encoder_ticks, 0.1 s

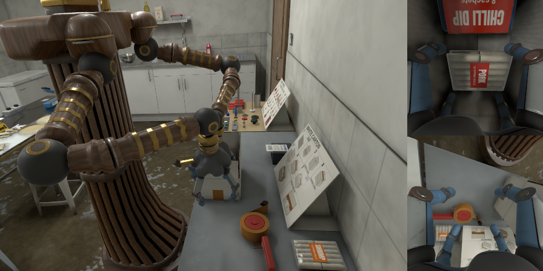R joints 85 74 -100 125 79 -84 -21, 499 -368 977, 0 19 -98, 46 87 17, 126, tips 0 -73 179, 72 0 179, 0 72 179, -72 0 179. L joints 12 77 -115 107 69 -71 -33, 474 -93 842, 0 0 -100, 70 72 0, 173, tips 0 96 179, 97 0 179, 0 -96 179, -97 -1 179. Torso joints 412. Base. Camera 629 -1102 1544, -18 88 -43, 98 17 -7
3013,2891,912,3475,2948,1091,1809,126,0,-73,179,72,0,179,0,72,179,-72,0,179,2186,2925,744,3270,2836,1237,1676,173,0,96,179,97,0,179,0,-96,179,-97,-1,179,412,0,0,2048

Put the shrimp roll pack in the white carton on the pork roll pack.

2943,2924,913,3401,2937,1091,1614,156,0,-90,179,90,0,179,0,90,179,-90,0,179,2193,2963,772,3306,2874,1216,1684,173,0,97,179,97,1,179,0,-96,179,-97,0,179,411,0,0,2048
